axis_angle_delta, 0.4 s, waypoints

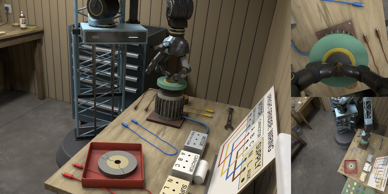R 632 205 190, 0 0 -100, -87 -50 0, 11, tips 0 -20 158, 30 111 168, 0 15 159, -30 108 169. Base. Camera 1642 -234 575, -87 28 -40, 28 96 7

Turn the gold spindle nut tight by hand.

position: -0.1 -0.1 -0.1; rotation: -0.02 0.03 -1.00 2.9; gripper: 0.0; thumb: 0.0 0.8 -0.3; index: 0.0 -0.7 0.4; middle: 0.0 -1.4 -0.7; ring: 0.0 -1.2 0.7
base: 0.0 0.0 0.0
